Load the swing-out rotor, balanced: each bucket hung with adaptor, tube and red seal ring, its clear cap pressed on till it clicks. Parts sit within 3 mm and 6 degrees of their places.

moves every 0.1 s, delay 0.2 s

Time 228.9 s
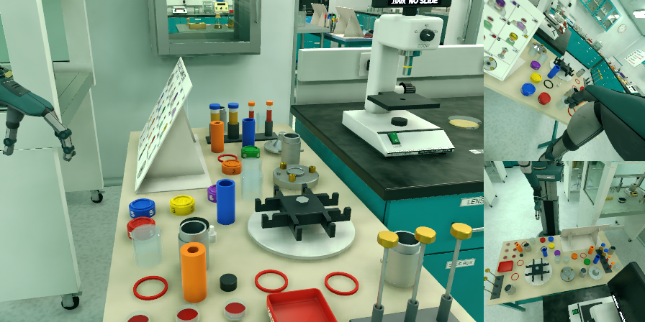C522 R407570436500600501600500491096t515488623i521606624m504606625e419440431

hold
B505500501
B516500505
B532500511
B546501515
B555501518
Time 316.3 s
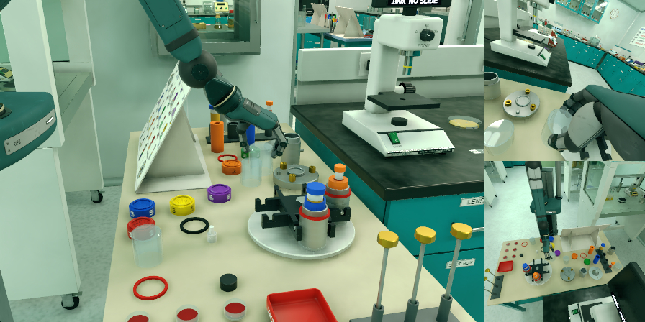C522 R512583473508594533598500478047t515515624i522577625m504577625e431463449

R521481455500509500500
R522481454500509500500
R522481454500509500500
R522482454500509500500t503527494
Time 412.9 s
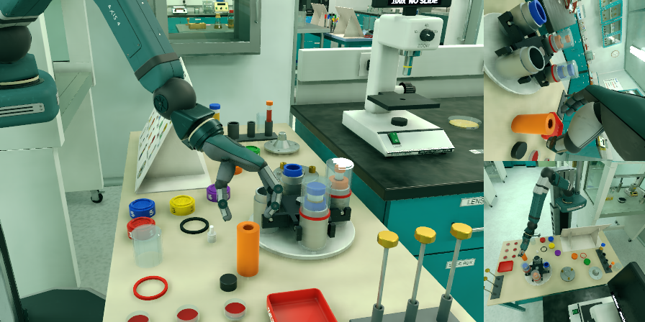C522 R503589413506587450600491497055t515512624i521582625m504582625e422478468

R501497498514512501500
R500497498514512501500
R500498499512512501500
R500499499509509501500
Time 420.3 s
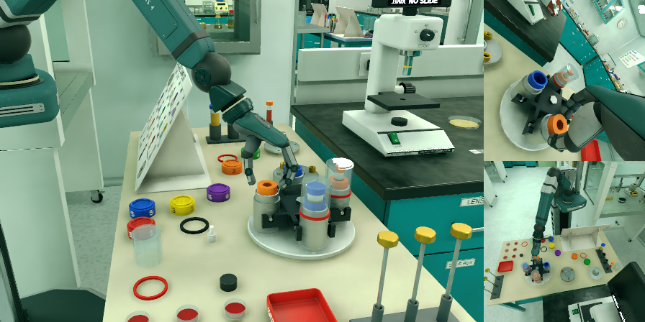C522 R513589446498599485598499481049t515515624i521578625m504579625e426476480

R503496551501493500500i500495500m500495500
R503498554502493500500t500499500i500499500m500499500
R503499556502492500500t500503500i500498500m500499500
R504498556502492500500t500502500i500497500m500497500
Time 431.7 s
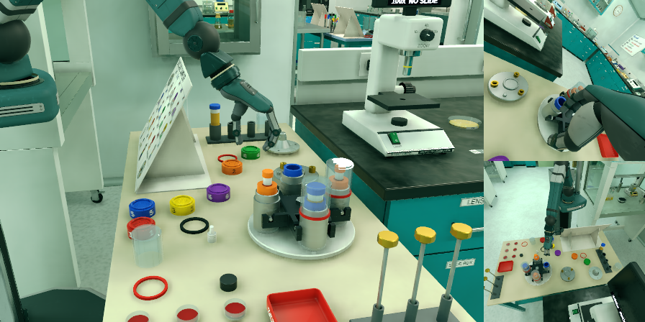C522 R505578477497600504596504474047t515515625i522578625m504578626e416462494

R488501557503493502500
R487501557503493503500
R486502557503493503500
R487501558503493502500
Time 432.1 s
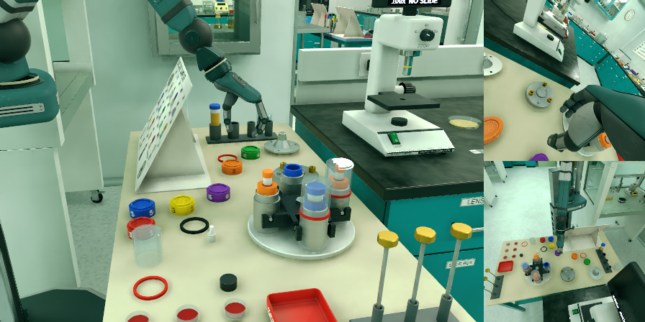C522 R500579500494600507598507484047t515515625i522578625m504578626e414460503

R487501558503492502500
R487501558503492503500
R486502558502492503500
R486502557502492503500
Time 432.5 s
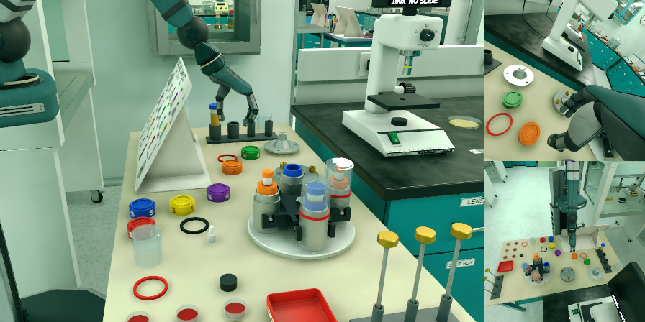C522 R495579520490599510599510493047t515515625i522578625m504578626e413459509

R486502557502492503500
R486501558502492503500
R486501558502492503500
R486501558502493503500
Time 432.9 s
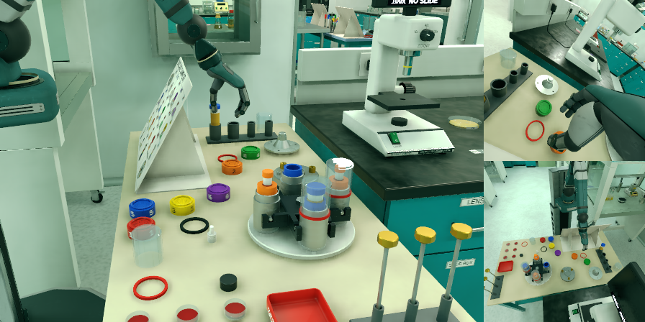C522 R489580543485598511599515505047t515515625i522578625m504578626e412459517

R486501557502493503500
R486501557501493503500
R487501554501493503500
R489501542501495502500
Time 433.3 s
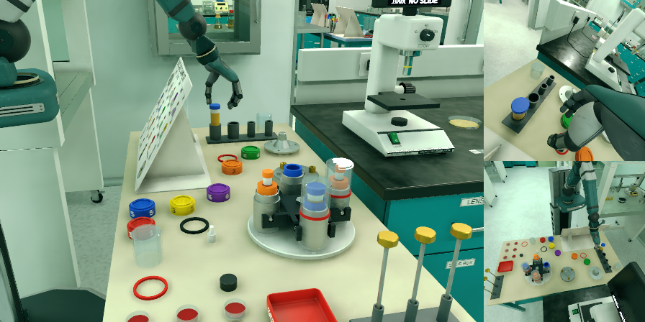C522 R483580565479597511597519516047t515515625i522578625m504578626e411461527

R492501529501497501500
R495500515
R498500506
hold
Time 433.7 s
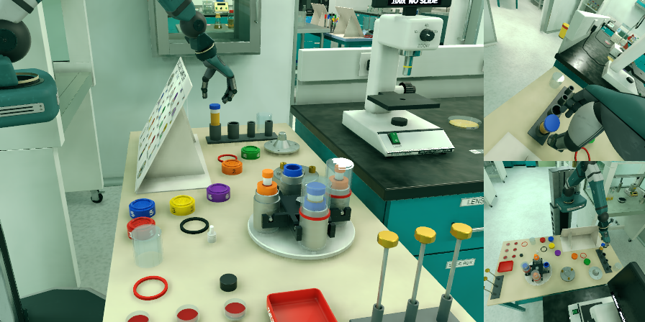C522 R479581583475596510595522524047t515515625i522578625m504578626e411463534

hold
R500505500
R501511500
R501514500
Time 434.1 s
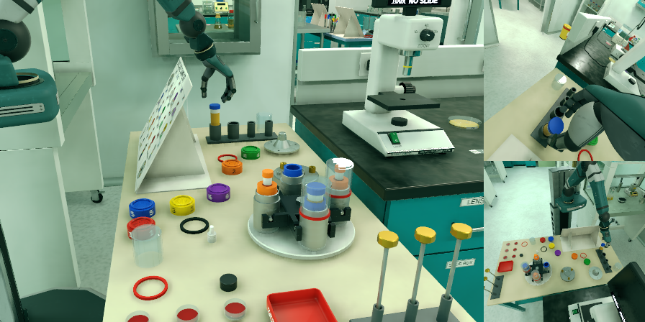C522 R479581584475596510595522524047t515515625i522578625m504578626e411464535

R501515501
R500513500
R500511500t500506500i500495500m500494500
R500507500
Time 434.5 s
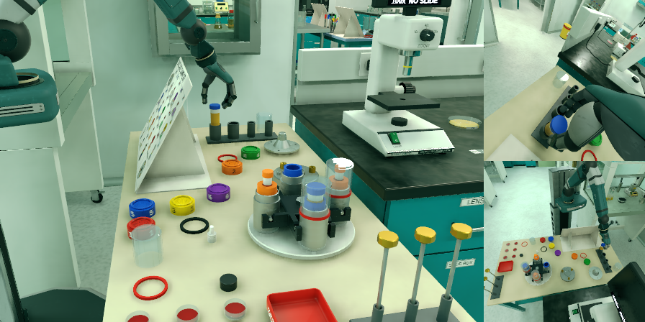C522 R479587584475596510595522524047t515515625i522578625m504578626e413466536

R500504500t500506500i500495500m500494500
Rt500505500i500495500m500494500
Rt500505500i500495500m500494500
Rt500505500i500495500m500494500
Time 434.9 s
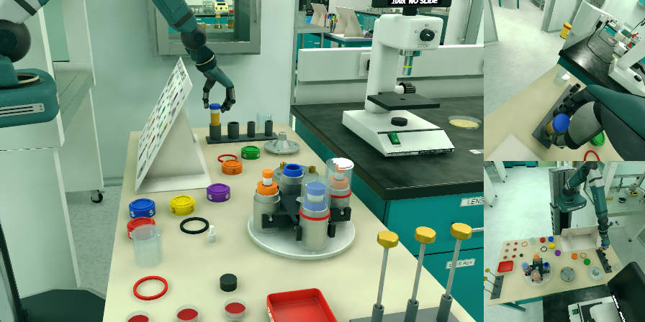C522 R479590584475596510595522524036t515521625i521573625m504571626e415468537

Rt500501500i500495500
Rt500503499i500499500m500498499
Rt500509498i499497499m500497498
Rt501515497i499494498m501496498
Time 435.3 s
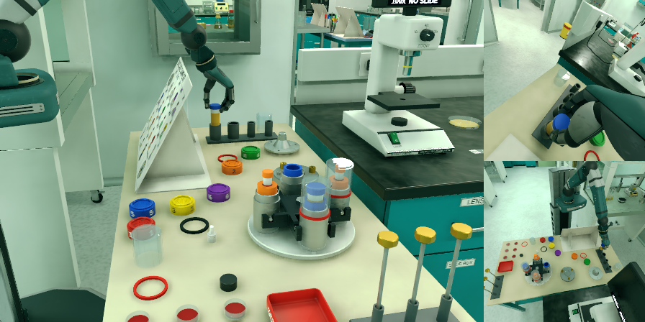C522 R479590584475596510595522524029t515523625i522568626m504567626e415468537

Rt501515497i499492498m501495498
Ri500492498m501493498
Rm500493498
R500499500
